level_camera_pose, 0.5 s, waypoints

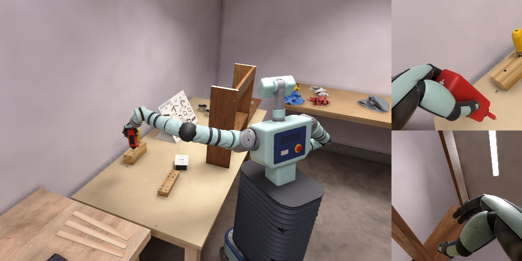R 497 909 1689, -62 10 78, -7 -99 8, 46, tips 12 10 104, 18 69 105, 3 68 105. L -330 778 1351, 6 99 12, 92 0 -39, 34, tips 26 -18 104, 15 -67 106, 2 -61 104. Base. Camera 1787, 2 47 88, 100 -4 0
R624727672438510578493401508046t500500500i500500500m500500500 L417695588506599512592500461034t500500500i500500500m500500500 B500500500

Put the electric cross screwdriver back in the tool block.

R625727672438510578494401508047t499500500i500501500 L418694588505599512592500461019t497476493i501507500m502509497 B542513413
